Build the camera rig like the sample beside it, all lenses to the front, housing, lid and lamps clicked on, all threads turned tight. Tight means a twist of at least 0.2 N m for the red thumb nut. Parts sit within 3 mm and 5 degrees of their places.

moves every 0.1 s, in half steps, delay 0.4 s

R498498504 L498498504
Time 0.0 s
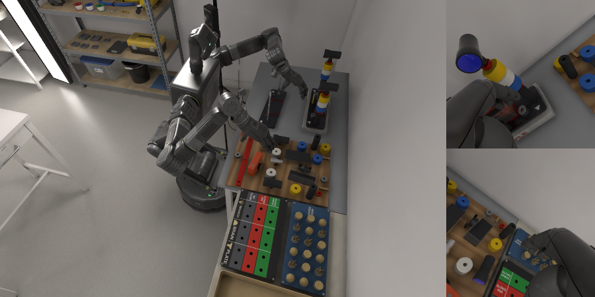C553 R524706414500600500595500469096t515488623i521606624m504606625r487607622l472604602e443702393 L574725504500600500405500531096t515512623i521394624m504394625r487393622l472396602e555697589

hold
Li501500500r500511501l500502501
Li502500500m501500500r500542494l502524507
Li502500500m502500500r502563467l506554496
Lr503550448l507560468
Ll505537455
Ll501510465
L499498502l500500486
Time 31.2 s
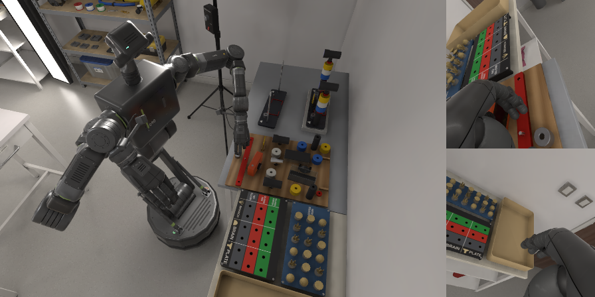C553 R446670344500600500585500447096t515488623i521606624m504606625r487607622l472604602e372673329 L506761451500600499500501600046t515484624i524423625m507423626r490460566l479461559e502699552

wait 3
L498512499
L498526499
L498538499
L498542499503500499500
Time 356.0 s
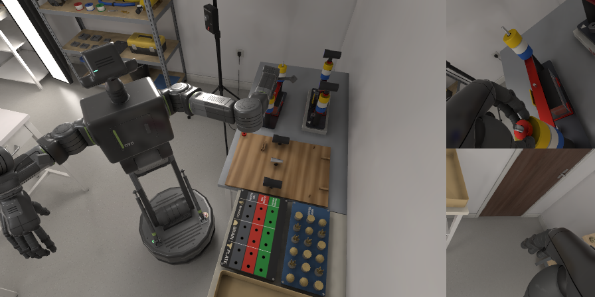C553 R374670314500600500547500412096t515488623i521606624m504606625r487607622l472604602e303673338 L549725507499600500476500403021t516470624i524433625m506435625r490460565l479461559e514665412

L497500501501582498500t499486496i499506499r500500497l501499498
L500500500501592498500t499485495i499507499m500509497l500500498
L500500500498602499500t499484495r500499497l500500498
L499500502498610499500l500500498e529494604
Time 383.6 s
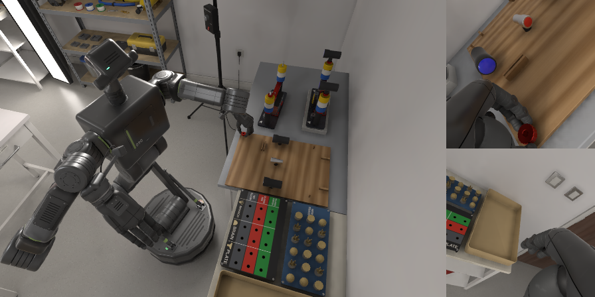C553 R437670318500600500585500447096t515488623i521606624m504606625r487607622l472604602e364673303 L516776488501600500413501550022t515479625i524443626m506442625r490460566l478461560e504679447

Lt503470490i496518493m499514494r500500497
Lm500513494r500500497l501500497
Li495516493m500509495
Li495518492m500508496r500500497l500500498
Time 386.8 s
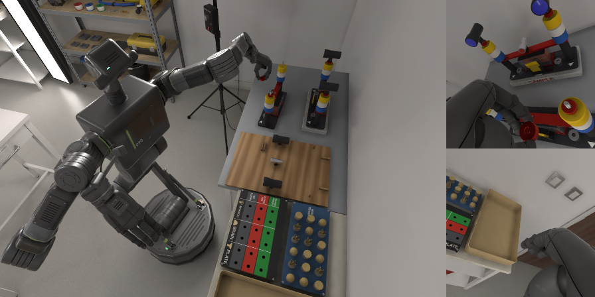C553 R437670318500600500585500447096t515488623i521606624m504606625r487607622l472604602e364673303 L540709524500600500404500471014t516474624i525442626m506448624r490457556l478458551e493640450

L543496566501456498500t502475492m499502500
L543496566501456498500t506481495i489518492m500500501
L543496566501458498500t509482495i489518491m500502499
L545496567500458500500
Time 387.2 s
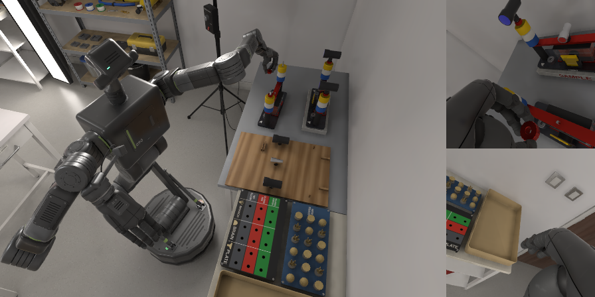C553 R437670318500600500585500447096t515488623i521606624m504606625r487607622l472604602e364673303 L549709538500600500418500443011t515473624i530444626m507450623r490457556l478458551e499647455

L543496566500456500500i496520491m500499500
L543496566501456498500t501480494m501496502
L542496563501458498500
L538500559499460497500t502478493i492522490m500500501
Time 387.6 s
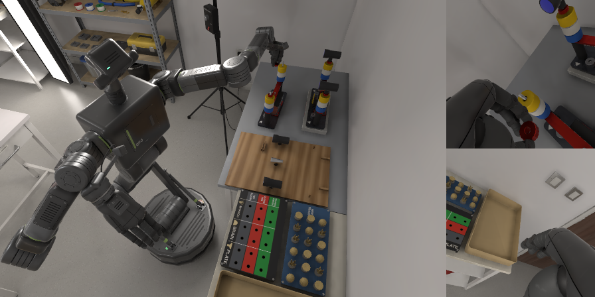C553 R437670318500600500585500447096t515488623i521606624m504606625r487607622l472604602e364673303 L559708552500600501439500421012t517473624i523441626m506451623r490457556l478458551e505658464

L533508550499466497500t506476492i490523489m500503499
L522522533501478498500t507473491i491525488m499505498
L511532514501490498500i493525488
L504522502501496498500t505476492i494524489m500500499
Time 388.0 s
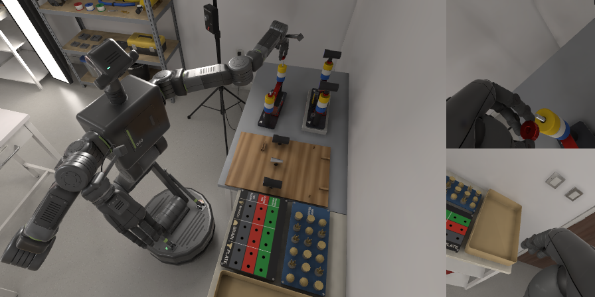C553 R438670318500600500585500447096t515488623i521606624m504606625r487607622l472604602e364673303 L568708565499600501465500406012t514473624i529443626m506448624r490457556l478458551e509668480

Lt504481494i496521491m501496501e500496500
Li497521491m501495502
Lt502481495
Li493521491m500499501
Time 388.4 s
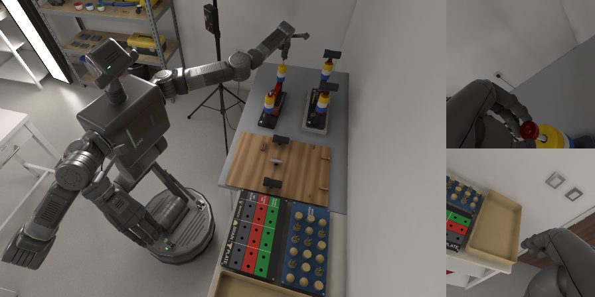C553 R438670318500600500585500447096t515488623i521606624m504606625r487607622l472604602e364673303 L572714572499600500479500402012t516473624i524441626m505452623r490457556l478458551e509674495

hold
hold
L497496496
L496494496
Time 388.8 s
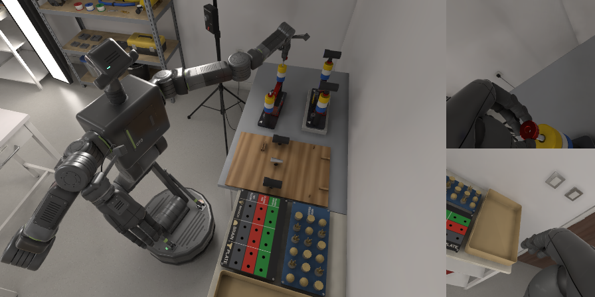C553 R437670318500600500585500447096t515488623i521606624m504606625r487607622l472604602e364673303 L573714571500600501480501402013t516473624i524441626m506449624r490457556l478458551e509674495

Lt502481494i497521491m501497502
hold
hold
L494502504498500495500
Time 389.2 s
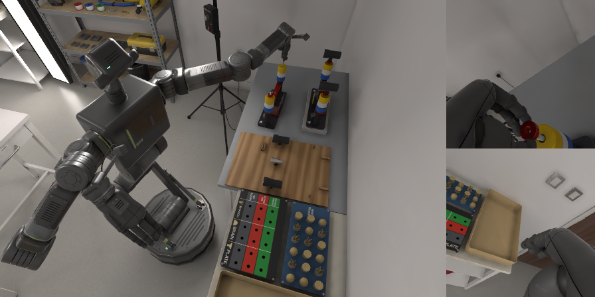C553 R438670318500600500585500447096t515488623i521606624m504606625r487607622l472604602e364673303 L573714571500600501479501402013t516473625i523441626m506450624r490457556l478458551e509674494

L488506505500500491500
L487510505500500491500
L490512502501500494500
L493512501
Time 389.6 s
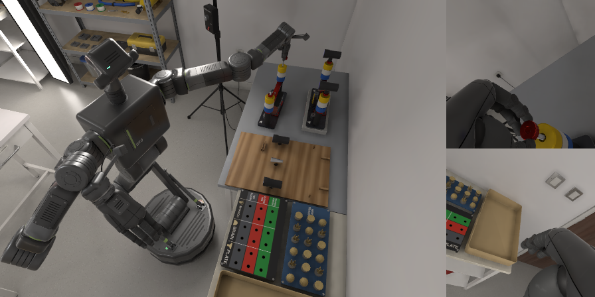C553 R438670318500600500585500447096t515488623i521606624m504606625r487607622l472604602e364673303 L572713571500600501479501402013t515473624i525441626m506449625r490457556l478458551e509674494

L496512500
L497512501
L497512501
L497508501
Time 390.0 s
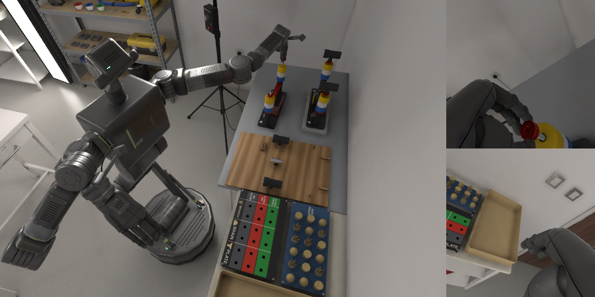C553 R438670318500600500585500447096t515488623i521606624m504606625r487607622l472604602e364673303 L571716572506600500480502402013t515473624i525441626m506449625r490457556l478458551e509675490

hold
hold
hold
hold
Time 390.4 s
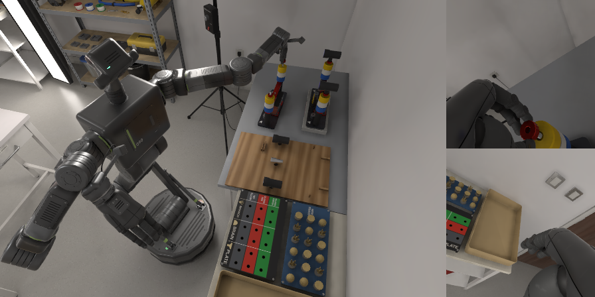C553 R438670318500600500585500447096t515488623i521606624m504606625r487607622l472604602e364673303 L571719572505600501479502402013t515473624i525441626m506448625r490457556l478458551e510676490

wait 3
L496508500
L496520500502500501500
L496522500504500502500t504480494i494522490m500499500
L497516501504504502500t504478493i494524489m500501499
L499506502502526501500t505475492i492525488m500503499
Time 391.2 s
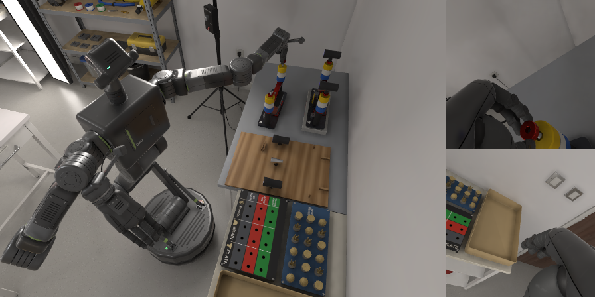C553 R438670318500600500585500447096t515488623i521606624m504606625r487607622l472604602e364673303 L571720572505600501479502402013t515473624i525441626m506448625r490457556l478458551e510677490

L498498504500552500500t507473491
L498500504500572500500i494524489e495442511
L500500504500582500500i495523489m500501499
L503500504500590500500t502473491i495524489m500499500
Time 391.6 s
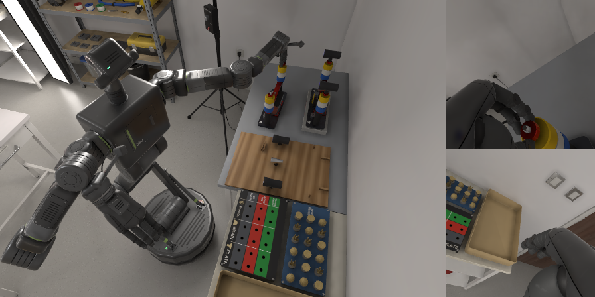C553 R438670318500600500585500447096t515488623i521606624m504606625r487607622l472604602e364673303 L571724572505600502478503402012t514473624i528443626m506448625r490457556l478458551e510680489

L503498504500596500500i492525488
L504498502501592498500
L501498503499580497500i495524490m500501500
L499498502499558497500i494525488
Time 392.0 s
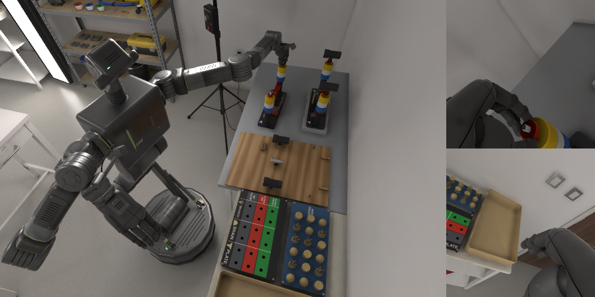C553 R437670318500600500585500447096t515488623i521606624m504606625r487607622l472604602e364673303 L571724573505600500438503422012t517473624i527441626m506450624r490457556l478458551e509670491

L497498501501528498500i493527487e486500538
L497498501
Lt504475491i494525488
Li496524489
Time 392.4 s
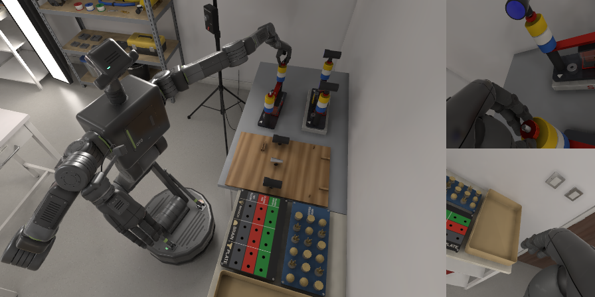C553 R437670318500600500585500447096t515488623i521606624m504606625r487607622l472604602e364673303 L573724573504600497404503474012t516472624i526441626m506449624r490457556l478458551e503665508

L497500501499488502500t501487497i497513496
L496500498501464503500t499500500i499500500m500500499
L496502496502440505500t500501500i499499500m500499500
L497504492504420506500t500501500i499499500m500498500
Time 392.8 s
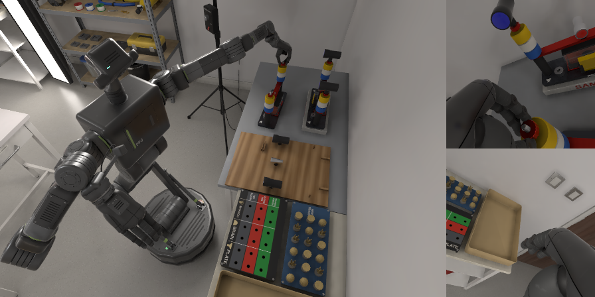C553 R437670318500600500585500447096t515488623i521606624m504606625r487607622l472604602e364673303 L573724573504600497401504486012t516472624i524440627m506450625r490457556l478458551e501665513

L498504490502412505500t500502499i499499499m500498500
L499502488502412505500t500503500i499499499m500497500e522550433
L501502489501418503500t501507500i499491499m500486500r500502504l501502502e515554461
L501502494501426503500t500505500i499491499m500483500r500501503l501502503e507550486
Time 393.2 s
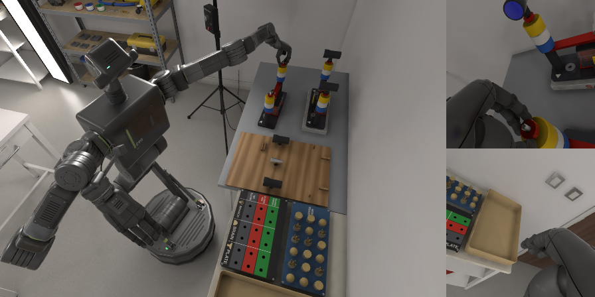C553 R437670318500600500585500447096t515488623i521606624m504606625r487607622l472604602e364673303 L572724573503600498407502463015t516473624i525438627m506448624r490457556l478458551e505664505

L500500496500442500500t499493500i500501499m500498500r500502509l501502508
L498500499500466500500t499492500i501505500m500499501
L498498499500496500500t500493500i501505500m500499500
L498500499500528500500i500501499m500500499
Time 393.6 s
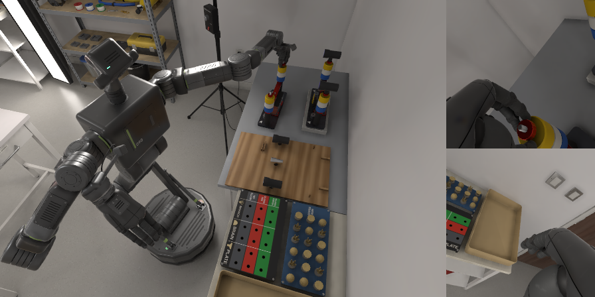C553 R438670318500600500585500447096t515488623i521606624m504606625r487607622l472604602e364673303 L572725572500600500445500417024t516477624i523435626m506442625r490457557l478459552e509673491

L498500499500554500500t501491498i499503499m500504499r500500499l500500499
L498498499500574500500r500500498l500500498
L497498501500584500500t500491498r500500497
L496498503500590500500t500491498i499506499r500500497l501499498e479442561
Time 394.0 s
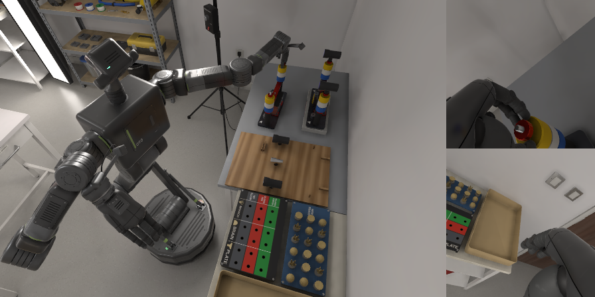C553 R437670318500600500585500447096t515488623i521606624m504606625r487607622l472604602e364673303 L572725571500600500467500405026t515475625i524434626m506434625r490459565l479461559e510678491

L497498501500590500500t500490497i499507498m500502499r500500497l501499498
L498498499501582498500t501489497r500500497l501499498
L499498497501560498500l500500498
L499498497500510500500t501494498i499506498m500499500r500500501l501500500
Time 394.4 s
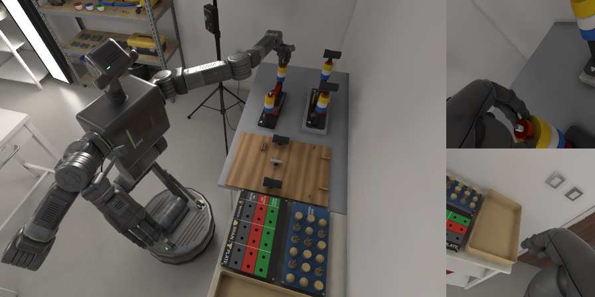C553 R438670318500600500585500447096t515488623i521606624m504606625r487607622l472604602e364673303 L572725571499600500428499431023t515473624i524432626m506438624r490459564l478461558e508670494

L499498497500462500500t500499500i499503499m500495501r500500503l500501502
L500498496500428500500t500503501i500501500m500493502r500500504l501502503e523506431
L500498496500414500500r500499503l500501503
L499498497502410501500t500502500m500496501r500500502
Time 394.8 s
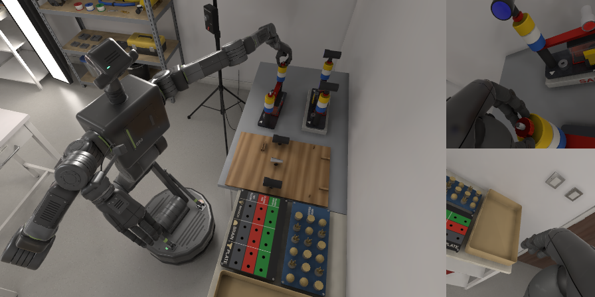C553 R437670318500600500585500447096t515488623i521606624m504606625r487607622l472604602e364673303 L572725572500600500402500479021t515471624i524431626m506439624r490459560l479460555e503664508

L497500501502412501500r500500502
L499500502502422501500l500500501
L499500502500436500500t500496500i500504500m500502500
L497500501500460500500t500495500i500506499m500504500
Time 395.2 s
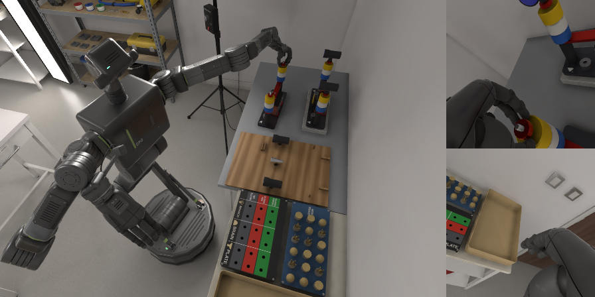C553 R437670318500600500585500447096t515488623i521606624m504606625r487607622l472604602e364673303 L572725571500600499419500442027t515474625i524432626m506433625r490459564l479462558e507666497

Lt500498500i500503499m500504500
L496500500498518499500i499503499m500502500e501484498
L497500501498548499500t501492498i498506499m500501499r500500499l500499499
L497498501500570500500t501484496i498510498m500504498r500500497l501499498
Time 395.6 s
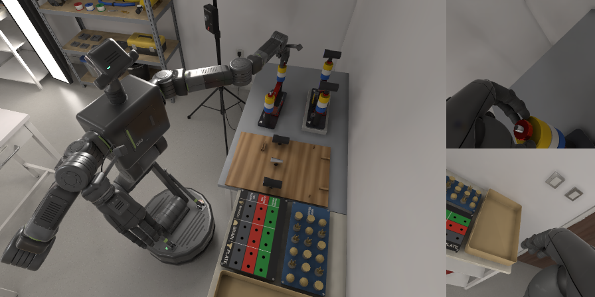C553 R438670318500600500585500447096t515488623i521606624m504606625r487607622l472604602e364673303 L572725571500600500462500408027t515474624i524433626m506432625r490459566l479461559e510678491

L496498503500582500500t501479494i498513497m500507497l501500497e487440527
L496498503500590500500t501481494r500500497l501500497
L496498503501592498500t500481494i498514496m500506498r500500497
L496498503499584497500r500500497l500500498e474474581
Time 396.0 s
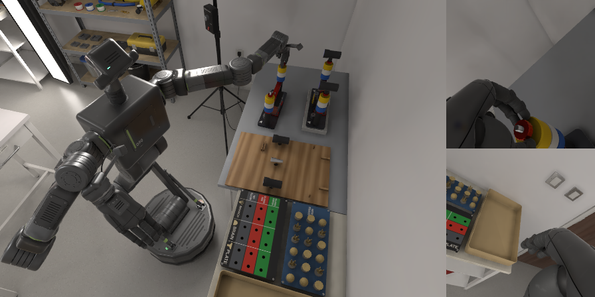C553 R438670318500600500585500447096t515488623i521606624m504606625r487607622l472604602e364673303 L572725571500600499454500411023t516473624i524434626m506436625r490459566l479461559e510676491

L496498503499570497500t498484495i498512496m500505498l500500498
L496498503500526500500t499493498i499505498m500502499r500499500l501500500
L497498501500476500500t499500500i500499500m500499500r500500502l500500501
L497498501500438500500t499501500i500499500e519502440
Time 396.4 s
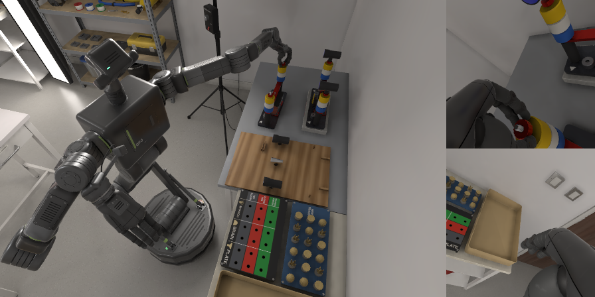C553 R437670318500600500585500447096t515488623i521606624m504606625r487607622l472604602e364673303 L572725571499600500412499453019t518470624i524434626m506438624r490459562l479461556e506666499

L497498501500418500500t500502500i500498500m500498500l500500501
L500500500500412500500t500502500i500498500m500497500
L501500498502414501500i500498500
L501500498500420500500m500499500
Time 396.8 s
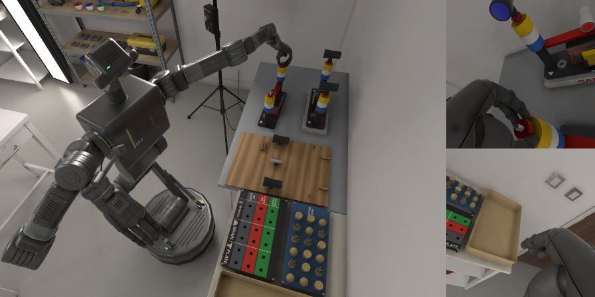C553 R437670318500600500585500447096t515488623i521606624m504606625r487607622l472604602e364673303 L572725571499600500404499472021t518471624i524433626m506437624r490459561l479461555e504664505

L501500498501430498500t498500500i500503499m500498501r500500502l500500502e506544492
L498500499501452498500t498496500i500507499m500503501r500500504l500500504
L498498499500476500500
L500500500500506500500t500499500i499501500m500501500
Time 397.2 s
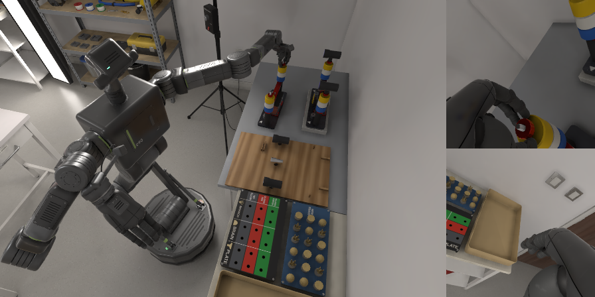C553 R437670318500600500585500447096t515488623i521606624m504606625r487607622l472604602e364673303 L572725571499600499437499422026t517473624i524431626m506434624r490460562l479461556e509672492

L500500500498536499500t501493498i498504499m500501499r500500499l500500499
L498500499498562499500t502485496i498508498m500504498r500500497l500500497
L497500501500578500500t502480494i499511497m499507497l501500497e490440520
L497498501500586500500r500500497l501499497
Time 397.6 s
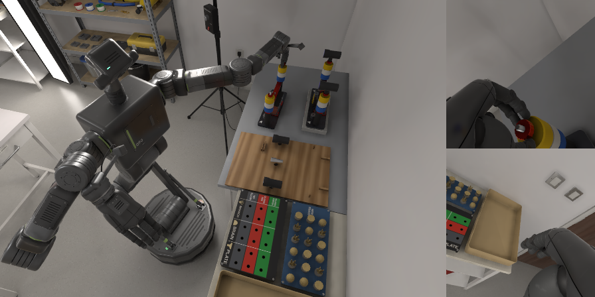C553 R437670318500600500585500447096t515488623i521606624m504606625r487607622l472604602e364673303 L572725571500600500469500405023t515473625i525433626m506436625r491460566l479461559e510678491

L497498501500590500500t500481494i499514496m500506498r499500497
L496498503500588500500i498514496l500500498
L496498503501578498500r500500497l500500498
L497498501501556498500l500500498e478494563
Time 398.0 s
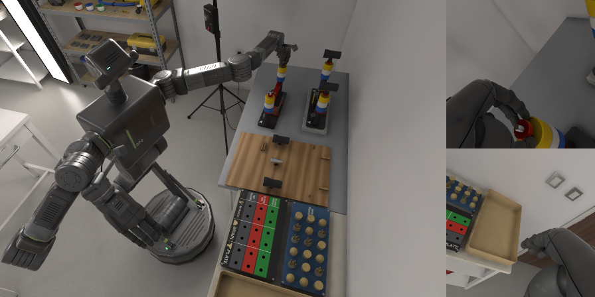C553 R438670318500600500585500447096t515488623i521606624m504606625r487607622l472604602e364673303 L572725571500600500436500424020t516471624i524433626m506438624r491460563l479461557e509671492

L497498501500528500500
Lt498482494r500499498l500499498
hold
hold
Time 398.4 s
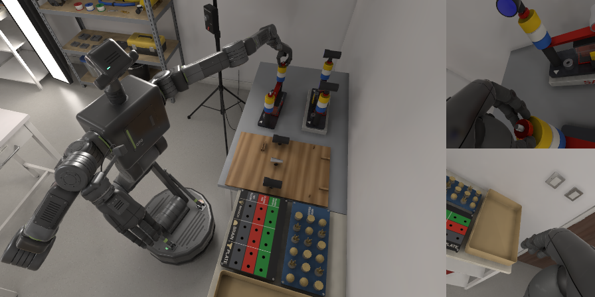C553 R437670318500600500585500447096t515488623i521606624m504606625r487607622l472604602e364673303 L572725571500600500403500474020t517470624i525433626m506438624r490460560l479460555e504664506

Lr499499498l500499499
L497498501500488500500t499490497i499508498m500503499r500499499
L497498501500466500500t500499500i500501500m500501500r500500501l500500501
L497498501500442500500t500501500i500499500m500499500l500501501
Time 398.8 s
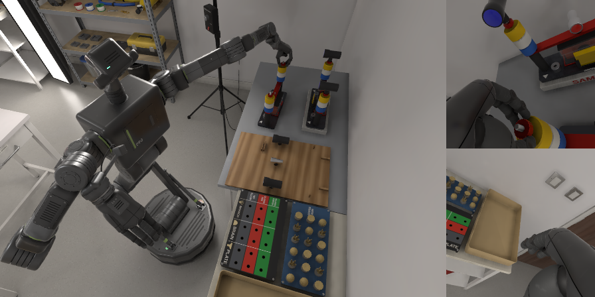C553 R437670318500600500585500447096t515488623i521606624m504606625r487607622l472604602e364673303 L572725571500600500401500486020t517470624i525433626m506438624r490459558l478459552e502664510

L498498499499422502500t500502500i500498500m500498500
L499500497499414502500t500502500i500497500m500497500
L502500496502412501500
L502498496502416501500t501501500
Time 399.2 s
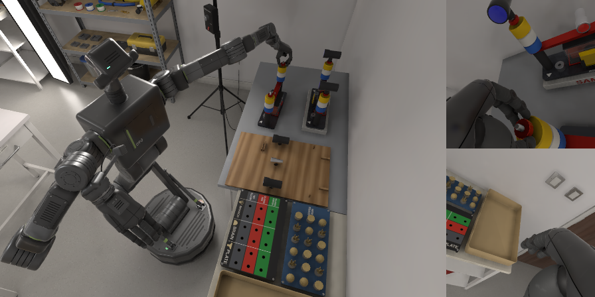C553 R437670318500600500585500447096t515488623i521606624m504606625r487607622l472604602e364673303 L572725571500600500403500476020t517471624i525432626m506438624r490458557l478458552e503663507

L502498496502428501500e508548484
L500500500500442500500t499500500i499508499m500502501r500501508l501502507
L498500499500466500500t499497500i499505499m500500501
L497498501500492500500t500490498i498507498m500502499r500500504l501501504
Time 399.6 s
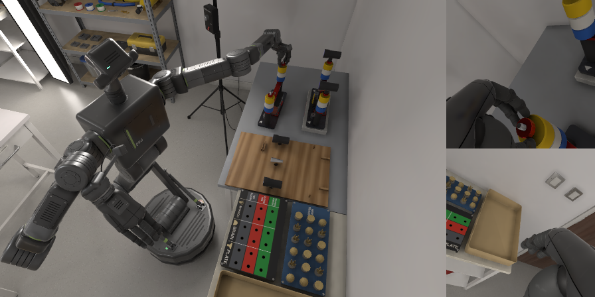C553 R437670318500600500585500447096t515488623i521606624m504606625r487607622l472604602e364673303 L572725572500600499433499426026t516473624i525430626m506435624r490459558l478459552e509670493

L498500499500526500500t501483495i498507497m500505497r500499498l500499498
L498500499500552500500t502481494i498510497m499507497r500500497l501500497
L497498501500572500500r500500497l501499497
L497498501500582500500t501483495i499512497r500500497l501499498e487434536
